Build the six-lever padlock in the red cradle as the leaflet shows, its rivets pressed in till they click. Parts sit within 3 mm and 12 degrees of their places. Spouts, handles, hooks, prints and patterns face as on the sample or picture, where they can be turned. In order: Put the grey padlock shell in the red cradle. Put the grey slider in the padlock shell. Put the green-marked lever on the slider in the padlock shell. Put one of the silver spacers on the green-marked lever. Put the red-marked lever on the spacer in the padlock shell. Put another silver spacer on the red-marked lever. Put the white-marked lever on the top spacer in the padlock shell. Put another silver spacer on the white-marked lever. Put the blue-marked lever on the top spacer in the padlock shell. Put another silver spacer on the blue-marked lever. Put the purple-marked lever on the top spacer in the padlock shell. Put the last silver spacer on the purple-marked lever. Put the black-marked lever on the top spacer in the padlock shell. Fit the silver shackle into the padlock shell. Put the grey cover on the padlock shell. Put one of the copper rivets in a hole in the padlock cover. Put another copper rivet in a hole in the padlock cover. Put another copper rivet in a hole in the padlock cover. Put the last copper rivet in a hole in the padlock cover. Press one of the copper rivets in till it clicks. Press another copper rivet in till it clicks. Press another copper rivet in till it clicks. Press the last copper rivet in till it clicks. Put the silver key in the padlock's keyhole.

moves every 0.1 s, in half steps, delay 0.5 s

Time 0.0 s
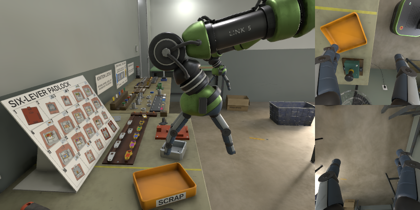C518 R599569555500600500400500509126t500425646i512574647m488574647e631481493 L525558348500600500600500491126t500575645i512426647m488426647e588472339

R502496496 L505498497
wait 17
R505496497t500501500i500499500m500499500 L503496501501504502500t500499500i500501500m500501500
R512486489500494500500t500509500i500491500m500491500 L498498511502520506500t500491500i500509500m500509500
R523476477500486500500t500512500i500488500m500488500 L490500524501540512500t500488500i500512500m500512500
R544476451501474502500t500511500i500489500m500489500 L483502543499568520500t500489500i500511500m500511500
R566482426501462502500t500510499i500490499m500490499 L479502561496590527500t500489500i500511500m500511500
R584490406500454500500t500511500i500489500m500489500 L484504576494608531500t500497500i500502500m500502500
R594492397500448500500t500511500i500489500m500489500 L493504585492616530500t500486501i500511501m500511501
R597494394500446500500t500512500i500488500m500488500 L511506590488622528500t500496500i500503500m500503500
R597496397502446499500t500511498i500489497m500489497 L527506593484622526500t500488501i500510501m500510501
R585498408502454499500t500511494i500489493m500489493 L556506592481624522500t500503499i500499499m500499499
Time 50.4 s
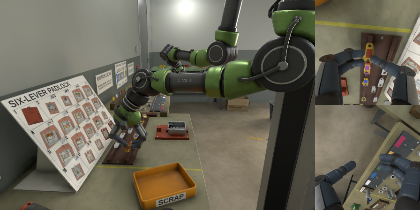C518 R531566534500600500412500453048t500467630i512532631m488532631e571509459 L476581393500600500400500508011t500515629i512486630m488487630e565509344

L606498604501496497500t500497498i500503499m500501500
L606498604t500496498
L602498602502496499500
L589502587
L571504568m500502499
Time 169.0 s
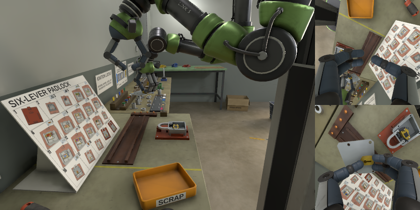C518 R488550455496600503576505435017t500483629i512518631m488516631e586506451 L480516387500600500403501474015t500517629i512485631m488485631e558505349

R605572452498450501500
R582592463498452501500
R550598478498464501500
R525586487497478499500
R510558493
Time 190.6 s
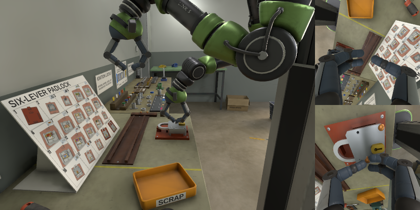C518 R520578431500599489599498485002t500490629i512511631m488507630e616498464 L480516387500600500403500474015t500517629i512485631m488485631e558505349

hold
hold
hold
hold
R501500497
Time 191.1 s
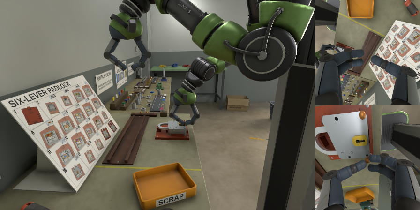C518 R527578426501599488600498492002t500490629i512511631m488507630e617496470 L480516387500600500403500474015t500517629i512485631m488485631e558505349

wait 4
R503504501
R503506501
R503508501
R503508501
R503508501
R502508499
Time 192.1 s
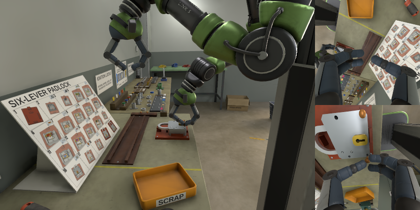C518 R527578426501599488600498492002t500490629i512511631m488507630e616496470 L480516387500600500403500474015t500517629i512485631m488485631e558505349

R502508499
R502508499
hold
hold
hold
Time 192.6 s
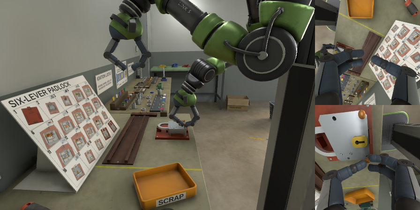C518 R527580426501599489600498492002t500490629i512511631m488507630e616496470 L480516387500600500403500474015t500517629i512485631m488485631e558505349

R502496499
R502490499
R503484498
R502482499
R502484499
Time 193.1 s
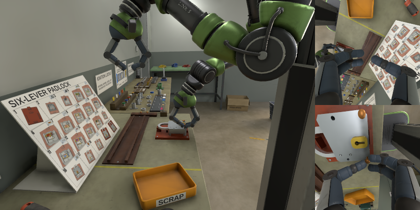C518 R527581426501599488600498492002t500490629i512511631m488507630e616496470 L480516387500600500403500474015t500517629i512485631m488485631e558505349

hold
hold
R502498499
hold
hold
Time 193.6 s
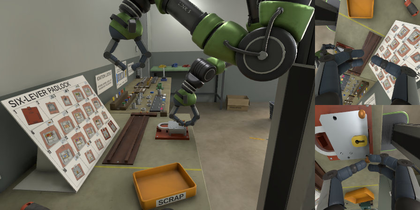C518 R527579426501599488600498492002t500490629i512511631m488507630e616496470 L480516387500600500403500474015t500517629i512485631m488485631e558505349

R502504499
R502508499
R502510499
R502508499
R502508499
R502508499
R502508499
R502508499
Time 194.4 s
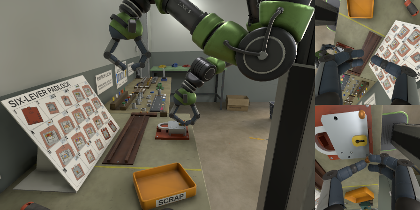C518 R527578426501599488600498492002t500490629i512511631m488507630e617496470 L480516387500600500403500474015t500517629i512485631m488485631e558505349

hold
hold
hold
hold
Rt500501500i500498499
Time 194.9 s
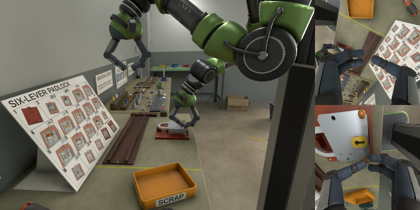C518 R527580426501599489600498492002t500490629i512511631m488507630e616496470 L480516387500600500403500474015t500517629i512485631m488485631e558505349

Rt500499500i500499500
Rt500498500i500502500m500502500
Rt500497500i500503500m500503500
Rm500503500
Rm500503500
Ri500500499m500503501
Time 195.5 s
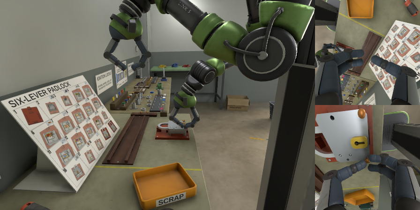C518 R527581426501599488600498492003t500489629i512511631m488507630e616497470 L480516387500600500403500474015t500517629i512485631m488485631e558505349

hold
hold
Rm500501500
hold
hold
R502488499
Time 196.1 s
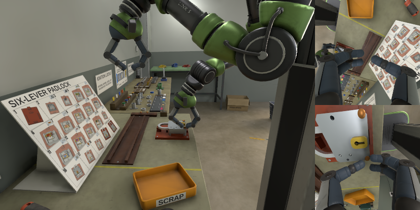C518 R527581426501599488600498492009t500486629i512513631m488512630e616497470 L480516387500600500403500474015t500517629i512485631m488485631e558505349

R499478503501502502500
R484476526501510502500
R465484555501518502500
R444492585500528500500
R430496604500534500500
R424498615500538500500
R422498619501540502500
R421498622503542501500
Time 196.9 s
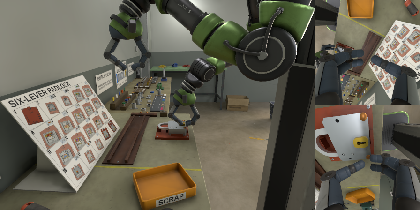C518 R526578428500599489599499490009t500486629i512513630m488513630e617496470 L480516387500600500403500474015t500517629i512485631m488485631e558505349

R421498622503542501500
R420498623503542501500
R421498622502540499500
R421498622500540500500
R421498622501540502500
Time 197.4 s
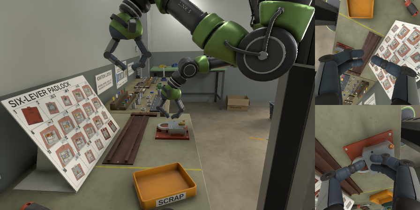C518 R512578448498599488594498467009t500486629i512513630m488513630e615499452 L480516387500600500403500474015t500517629i512485631m488485631e558505349

R421500622503540501500
R425504617503540501500
R438514594503534501500
R458524566502526499500
R478522535
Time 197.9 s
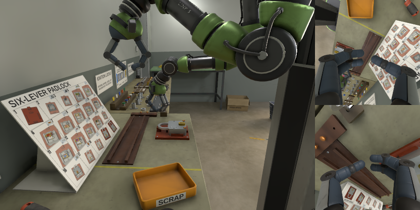C518 R496578472495599489582498442009t500486629i512513630m488513630e597505445 L480516387500600500403500474015t500517629i512485631m488485631e558505349

R491514516
R498504504501502502500
hold
hold
hold
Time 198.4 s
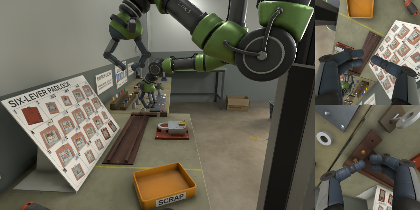C518 R484581491493599491566498425009t500486629i512513630m488513630e579506450 L480516387500600500403500474015t500517629i512485631m488485631e558505349

R503514498
R504526499
R504532499
R503528501
R502524499
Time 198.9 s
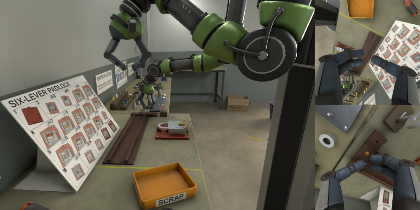C518 R483582492492599492565499424009t500486629i512513630m488513630e576506451 L481516387500600500403500474015t500517629i512485631m488485631e558505349

R502520499
R502514499
hold
hold
hold
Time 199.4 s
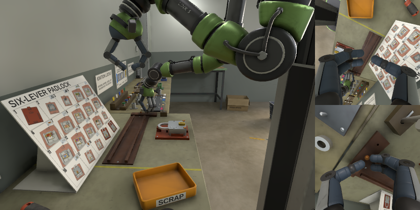C518 R483587492492599491565498424009t500486629i512513630m488513630e575506451 L480516387500600500403500474015t500517629i512485631m488485631e558505349

Rt500503500i500496500m500496500
Rt500504500i500495500m500495500
hold
Rt500499501i500501500m500495500
Rt500499500i500499500m500498500
Rt500501499i500498499m500500499
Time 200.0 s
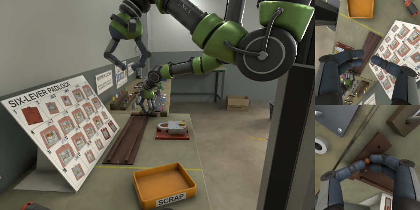C518 R483589493492599492565499424009t500487629i512513630m488513630e575506452 L480516387500600500403500474015t500517629i512485631m488485631e558505349

hold
hold
hold
R502498499
R502496499
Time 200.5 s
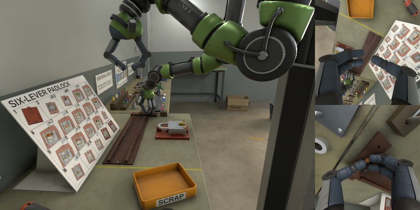C518 R483589492492599492565499424003t500489629i512511631m488507630e575506452 L480516387500600500403500474015t500517629i512485631m488485631e558505349

R502490499
R502482499
R502474499
R502468499
R502474499
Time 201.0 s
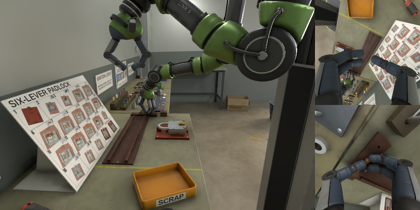C518 R483589492492599492565498424003t500489629i512511631m488508630e575506452 L480516387500600500403500474015t500517629i512485631m488485631e558505349

hold
hold
hold
hold
R498478497500498500500
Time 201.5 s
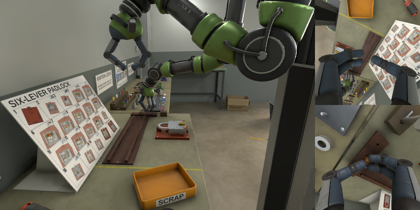C518 R483585492492599492565499424003t500489629i512511631m488508630e576506451 L480516387500600500403500474015t500517629i512485631m488485631e558505349

R495462489500492500500
R500458454500478500500
R510466416500466500500
R528480386500458500500
R548490375500458500500
R566496377500462500500
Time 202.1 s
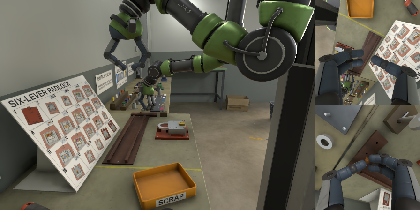C518 R483583492492599491565498424003t500489629i512511631m488508630e576506451 L480516387500600500403500474015t500517629i512485631m488485631e558505349

R580498384498466501500
R592498391498470501500
R600500398497474499500
R607500405497474499500
R608500414499476498500
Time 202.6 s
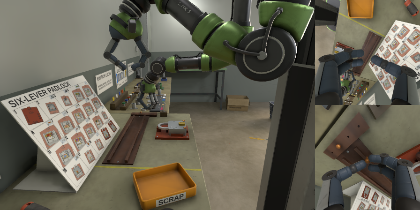C518 R487578475495599491581499441003t500489629i512511631m488508630e584506448 L480516387500600500403500474015t500517629i512485631m488485631e558505349

R597498429500480500500
R579498446500484500500
R551498468
R528500484
hold
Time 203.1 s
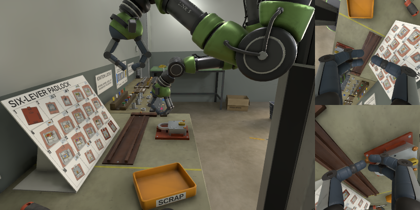C518 R505578455497599489591498458003t500489629i512511631m488508630e604503448 L480516387500600500403500474015t500517629i512485631m488485631e558505349

hold
hold
hold
R504504499498498501500
R504508499
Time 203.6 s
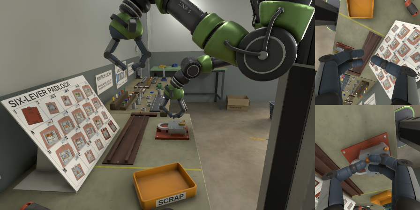C518 R517578446498599489594499466003t500489629i512511631m488508630e617498453 L481516387500600500403500474015t500517629i512485631m488485631e558505349

R506510501
R503510501
R503508501
R502508499
R502508499
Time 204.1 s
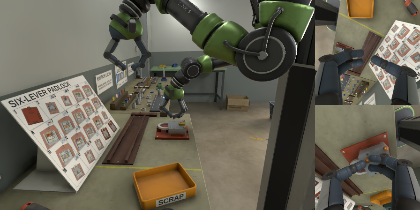C518 R517578446498599489594498466003t500489629i512511631m488508630e618498453 L480516387500600500403500474015t500517629i512485631m488485631e558505349

R502508499
hold
hold
hold
hold
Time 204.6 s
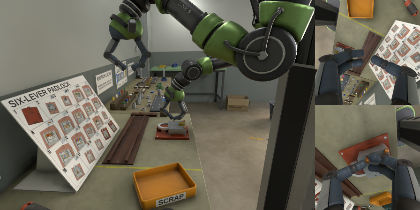C518 R517580446498599488594498467003t500489629i512511631m488508630e618498453 L480516387500600500403500474015t500517629i512485631m488485631e558505349

Rt500501500i500499499
Rt500499500i500499500
Rt500498500i500502500m500502500
Rt500498500
Ri500502500m500502500
Rm500503500
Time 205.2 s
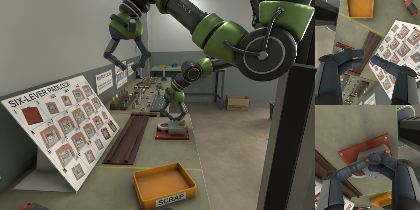C518 R517581446498599488594498467003t500489629i512511631m488508630e617498453 L480516387500600500403500474015t500517629i512485631m488485631e558505349

Rm500503501
hold
Rm500502501
Rt500499501
hold
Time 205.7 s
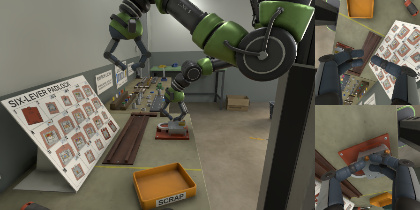C518 R517581446498599488594498467007t500487629i512513631m488510630e617498453 L480516387500600500403500474015t500517629i512485631m488485631e558505349

hold
R502488499
R497478502500502500500
R474476515500506500500
R447484532500510500500
R416492551500516500500
R399498565500520500500
R389498579500522500500
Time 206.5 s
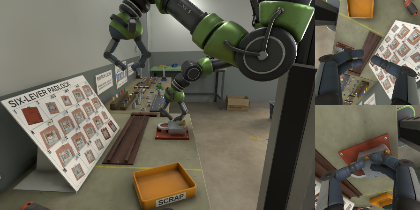C518 R517580446498599488594498467010t500486630i512513631m488513631e617498453 L480516387500600500403500474015t500517629i512485631m488485631e558505349

R389500586500524500500
R392498594502524499500
R397498597502526499500
R406496603503528501500
R413498611501532502500
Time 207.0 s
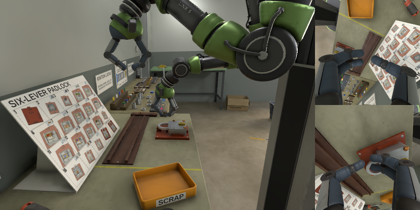C518 R505578454497599488591498459010t500486630i512513631m488513631e609502449 L480516387500600500403500474015t500517629i512485631m488485631e558505349

R426498619501538502500
R441502618501542502500
R462514597502538499500
R482526566502530499500
R495524535
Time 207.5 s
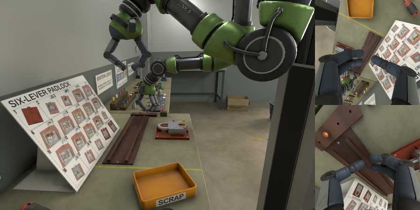C518 R484578473495599489583498444010t500486630i512513631m488513631e586506448 L480516387500600500403500474015t500517629i512485631m488485631e558505349

hold
hold
hold
hold
R503512501
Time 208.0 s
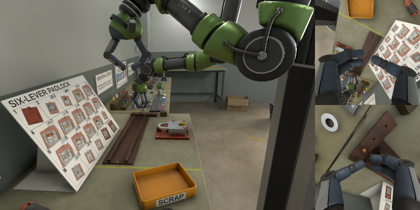C518 R474581492493599490567497425010t500486630i512513631m488513631e569506454 L480516387500600500403500474015t500517629i512485631m488485631e558505349

R503524501501502502500
R503530501
R502530499
R502524499
R502520499
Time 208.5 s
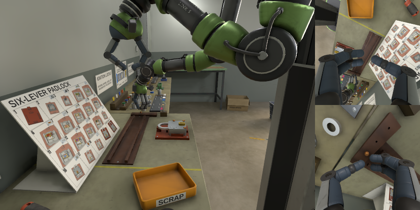C518 R474582493493599491565498424010t500486630i512513631m488513631e568506454 L480516387500600500403500474015t500517629i512485631m488485631e558505349

R502514499
hold
hold
Rt500499500
hold
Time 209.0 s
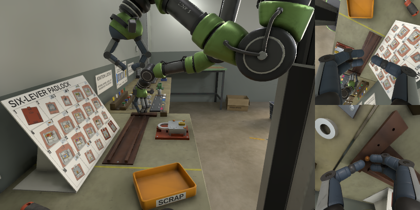C518 R474588493492599491564498424010t500486630i512513631m488513631e567506455 L480516387500600500403500474015t500517629i512485631m488485631e558505349

hold
R503500498t500504501i500495500m500495500
hold
Ri500495500m500495500
Rt500499500i500500499m500495500
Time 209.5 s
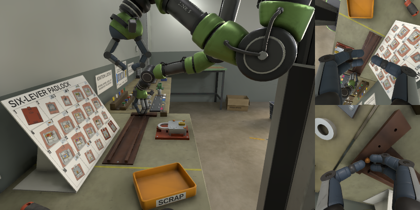C518 R474589493492599492564499423009t500486629i512513631m488513631e566505455 L481516387500600500403500474015t500517629i512485631m488485631e558505349

Rt500501499i500498499m500500499
Rt500502498m500500499
hold
Rt500502499
Rt500502500
